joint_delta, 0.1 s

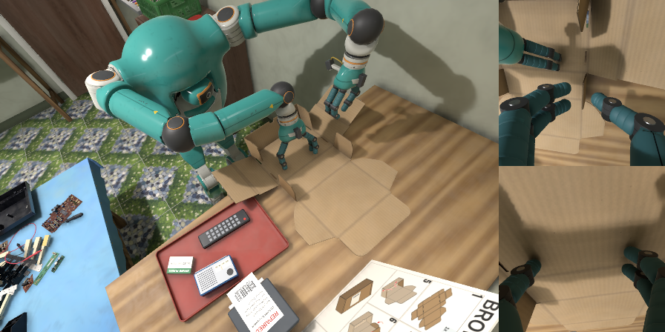R joints 112 14 -77 74 69 -86 3, 527 139 841, 31 -1 -95, 14 99 3, 100, tips 0 -59 146, 12 58 147, -12 57 146. L joints 106 74 -64 85 -76 97 125, 556 276 979, -2 -13 -99, 5 99 -13, 24, tips 0 20 144, 12 -21 146, -12 -21 146. Torso joints 402. Base. Camera 883 -214 1523, -53 25 -81, 60 78 -16

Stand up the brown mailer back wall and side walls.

R494499496499497507502485t500507501i500493501m500500500 L526383458336453547444504t500504502i500498501m500498501 B500500500
